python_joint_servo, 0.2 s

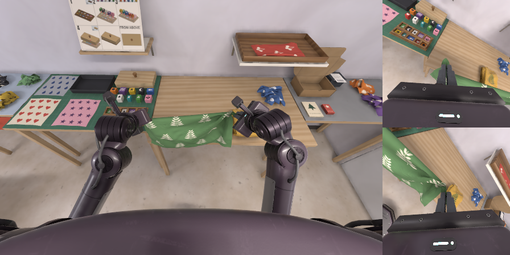R joints -7 -7 6 136 -36 -81 -28, 491 -183 1202, 72 8 -69, 60 -57 56, 3. L joints -7 20 -18 138 23 -79 25, 485 192 1202, 74 1 -67, 25 -93 27, 2. Torso joints 944. Base. Head 0 55. Camera 126 1 1644, 57 0 -82, 0 -100 0
right.servo_j([-0.125, -0.119, 0.099, 2.371, -0.627, -1.416, -0.494])
right.gripper.move(0.003)
left.servo_j([-0.129, 0.352, -0.312, 2.406, 0.400, -1.385, 0.444])
left.gripper.move(0.002)
torso.move(0.944)
base.move(0.000, 0.000, 0.000)
head.move(0.000, 0.960)

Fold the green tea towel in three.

right.servo_j([-0.134, -0.094, 0.102, 2.338, -0.656, -1.402, -0.531])
right.gripper.move(0.000)
left.servo_j([-0.149, 0.322, -0.306, 2.371, 0.403, -1.367, 0.440])
left.gripper.move(0.004)
